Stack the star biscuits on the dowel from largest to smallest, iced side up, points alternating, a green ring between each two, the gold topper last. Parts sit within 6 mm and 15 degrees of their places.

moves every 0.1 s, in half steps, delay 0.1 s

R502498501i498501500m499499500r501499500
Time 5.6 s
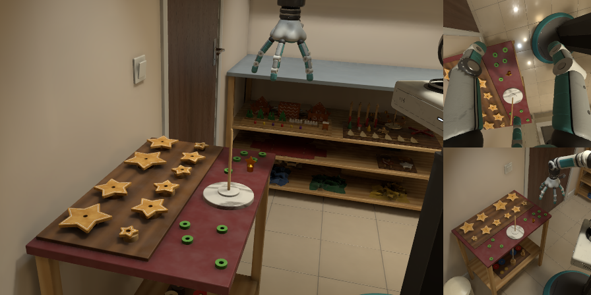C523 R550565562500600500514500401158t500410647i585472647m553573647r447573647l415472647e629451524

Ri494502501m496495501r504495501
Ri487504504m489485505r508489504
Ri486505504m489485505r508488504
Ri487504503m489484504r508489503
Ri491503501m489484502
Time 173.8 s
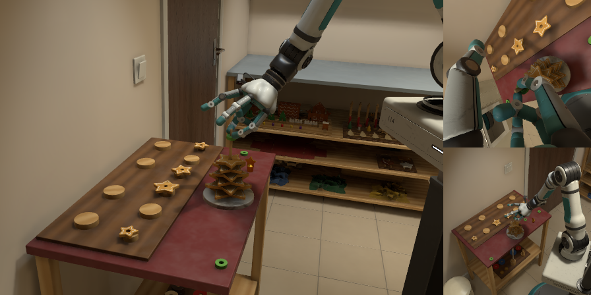C523 R511593504439576476579553468070t500407646i514494647m488483593r492513647l414472647e593457490

R502548501
R502542501
R503532499
R503522499
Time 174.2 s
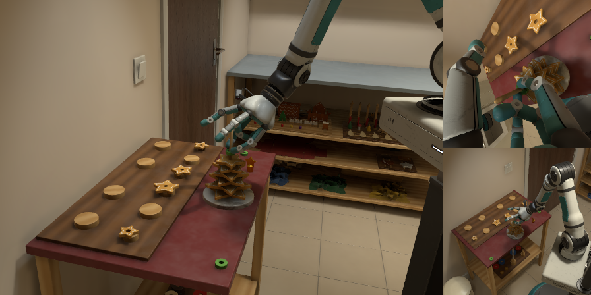C523 R511603504439576476579553468070t500407646i514495647m488483593r492513647l414472647e585463495

R503514499
hold
hold
hold
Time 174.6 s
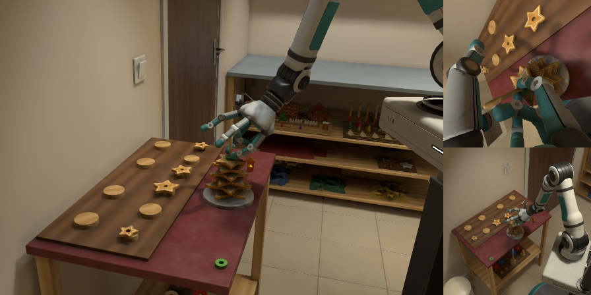C523 R511606504439576476579553468070t500407646i514494647m488483593r492513647l414472647e583465497

Ri507498500r495506500
hold
Ri507497500r495506500
Ri507498499r495506499
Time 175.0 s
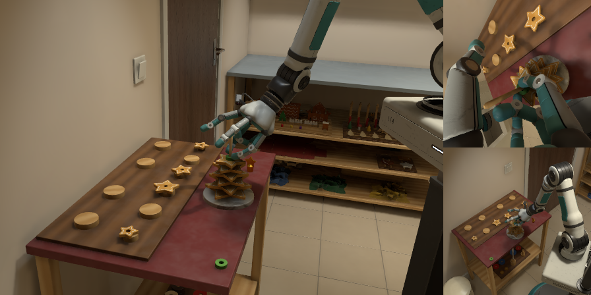C523 R511606503439576476579553468073t500407646i518493646m488483593r489517647l414472647e583465497

Ri508498499r495506499
Ri508498499r495506499
Ri510497501r494508500
Ri510497501r494508501
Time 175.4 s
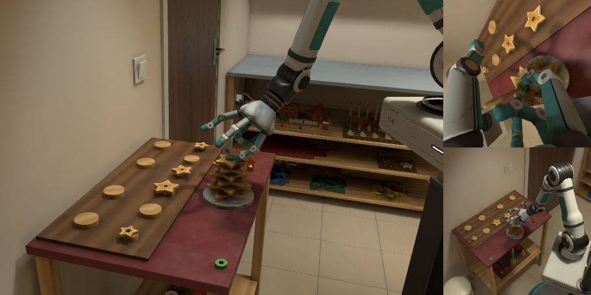C523 R511606503439576476579553468080t500407646i527491645m488483593r483524646l414472647e583465497

hold
hold
Rr499501500
hold
R502496501
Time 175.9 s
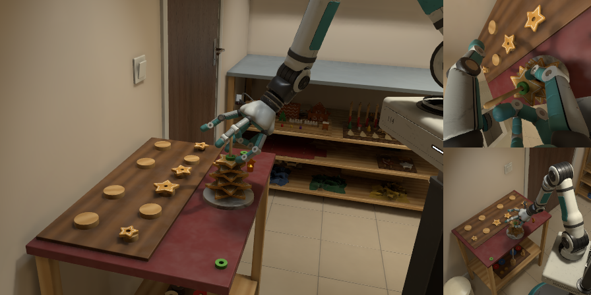C523 R511606503439576476579553468084t500407646i535488646m488483593r479530647l414472647e583465497

R502486501
R502472501500498500500
R502460501500494500500
R499454502500488500500
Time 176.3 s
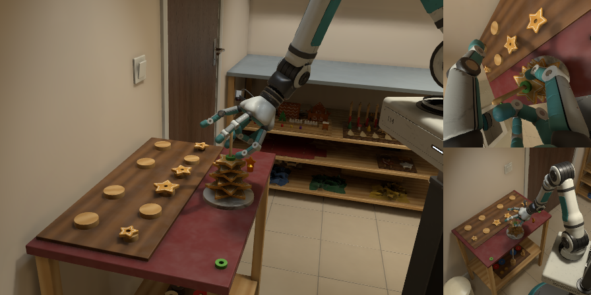C523 R511601504440576475579553470084t500407646i535488646m488483593r479530647l414472647e586462495

R491454504499480502500
R478458505499474502500
R458462503500472500500
R437470499501472498500
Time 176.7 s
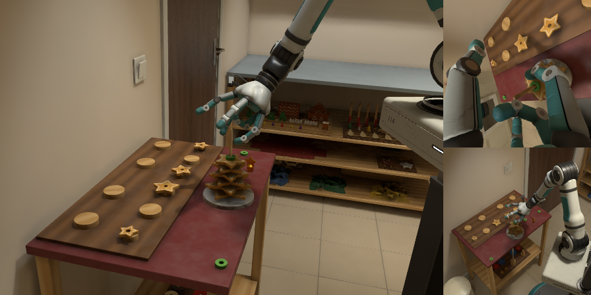C523 R506592504445575464583554484084t500407646i535488646m488483593r478530647l414472647e588461494

R423488495500474500500
R418508497500478500500
R419532502500480500500
R421552506499482502500
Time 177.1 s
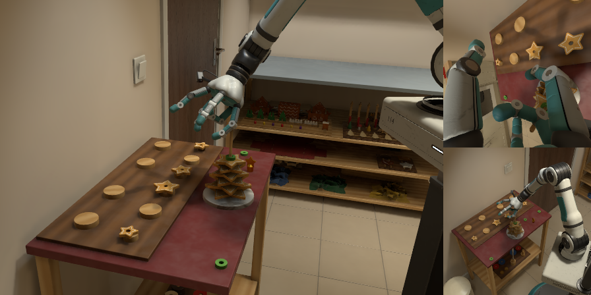C523 R491592503452576456585553498084t500407646i535488646m488483593r478530647l414472647e581466496

R431570509499484502500
R443580509499486502500
R457582509499490502500
R469580509501492503500
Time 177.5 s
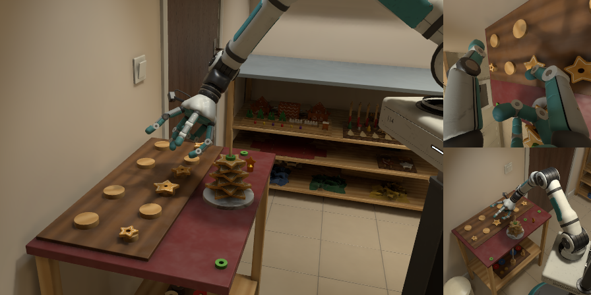C523 R475610505458576450585552508084t500407646i535488646m488483593r478530647l414472647e562488504

R483568508502494501500
R491554506
R495536504501498503500
R499522502
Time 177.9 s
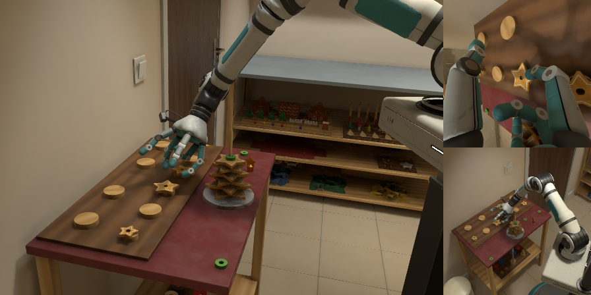C523 R472623506460576448584553512084t500407646i535488646m488483593r478530647l414472647e557499506

R502510501
hold
hold
hold
hold
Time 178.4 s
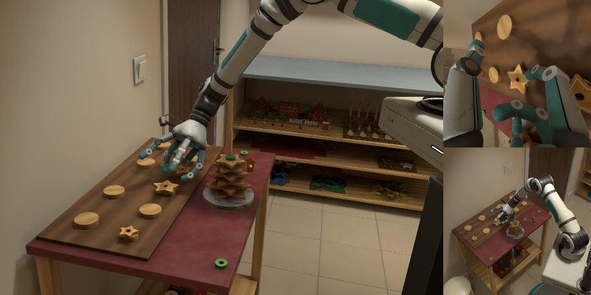C523 R472624507459575448584553512084t500407646i535488646m488483593r478530647l414472647e557500507

hold
hold
R502496497
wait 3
R495504490
R487512478
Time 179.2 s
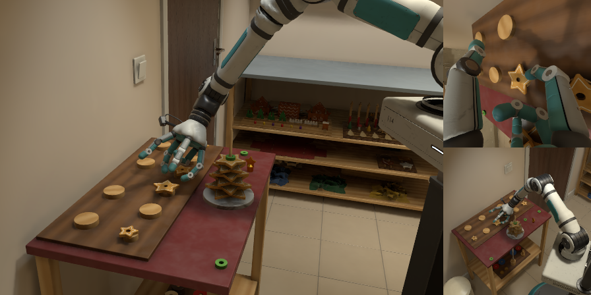C523 R472624506459575448584553512084t500407646i535488646m488483593r478530647l414472647e557500507

R486520477
R491522485
R498520492
R502516497
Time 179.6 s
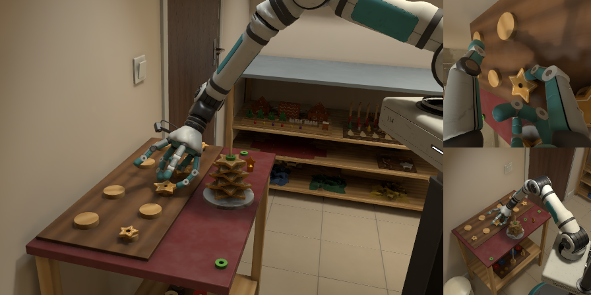C523 R469629502460575448584553512084t500407646i535488646m488483593r478530647l414472647e554505505

hold
hold
hold
Ri493503501r505494501
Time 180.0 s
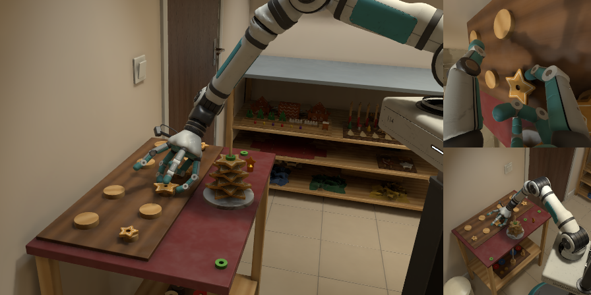C523 R469631502459575448584553512084t500407646i535488646m488483593r478530647l414472647e553505505

hold
Ri493503501r504494501
Ri491503500r505492500
Ri490503499r506492499
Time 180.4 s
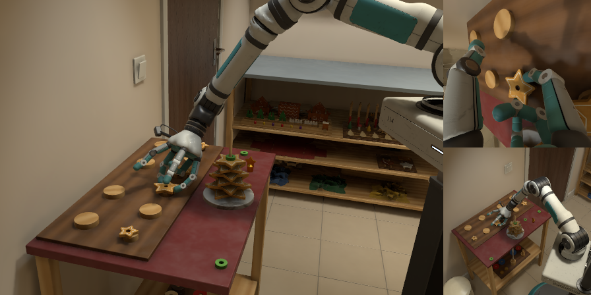C523 R469631502459575448584553512080t500407646i528491648m488483593r483524648l414472647e553505505

Ri491503499r506492499
Ri490504498r508491497
Ri490505497r509491497
Ri490506497
Rr509493496
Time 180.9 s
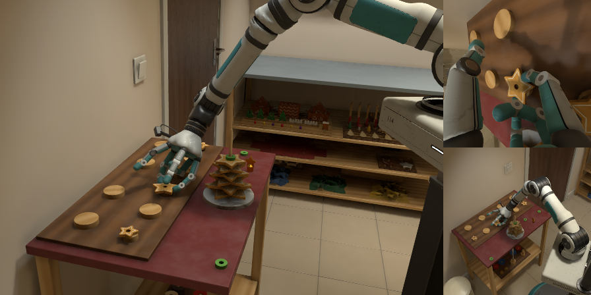C523 R469631502459575448584553512078t500407646i526489650m488483593r483521650l414472647e553505505

hold
hold
R501490498
R501480498
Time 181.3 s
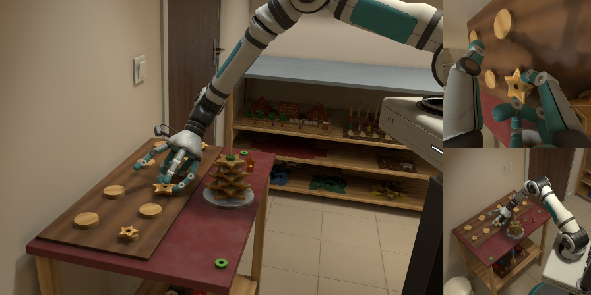C523 R469631502459575448584553512078t500407646i526489650m488483593r483521650l414472647e553505505

R504466500
R507460500
R507472500
R503490499
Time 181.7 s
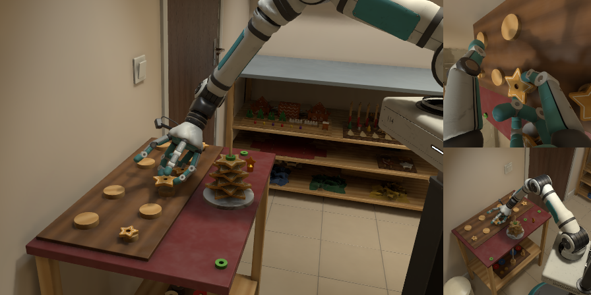C523 R470624502459575449584554512078t500407646i526489650m488483593r483521650l414472647e556500504

hold
hold
R504484500
R507468500500498500500
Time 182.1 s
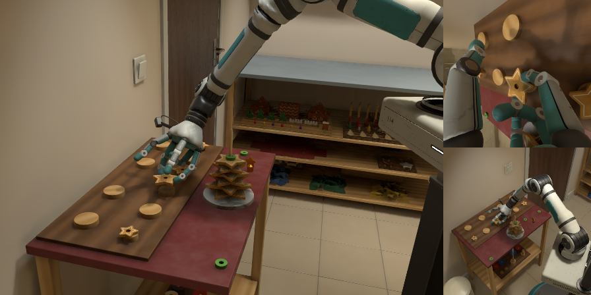C523 R470624502459575448584553512078t500407646i526489650m488483593r483521650l414472647e556500504

R512452500
R521444501500496500500
R532430501500496500500
R543420503500496500500
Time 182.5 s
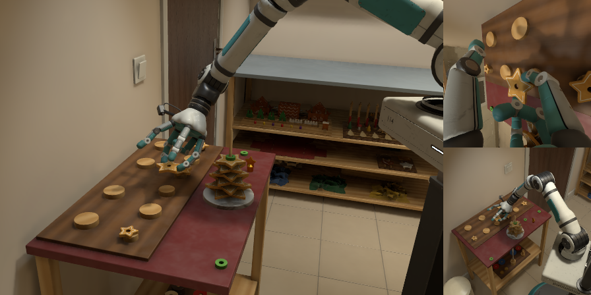C523 R474611503460575448583553514078t500407646i526489650m488483593r483521650l414472647e561490503

R553414505500496500500
R563414504498496499500
R572418504499496497500
R577424505499494497500
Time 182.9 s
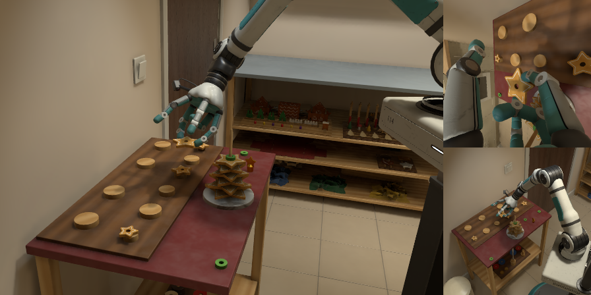C523 R485595504461575447583554515078t500407646i526489650m488483593r483521650l414472647e570478501

R584438504
R588454505500496500500
R581474505500496500500
R568492504498496499500
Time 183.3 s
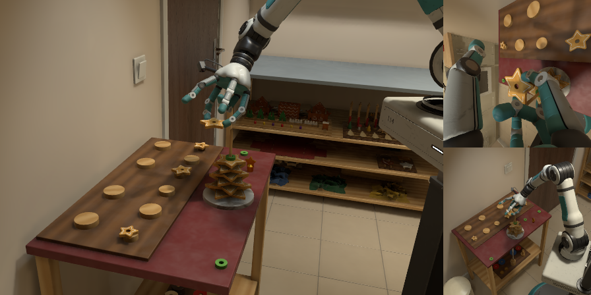C523 R505583505463576446583553518078t500407646i526489650m488483593r483521650l414472647e586463497

R548502501
R532504501
R517502499
R507500500500498500500
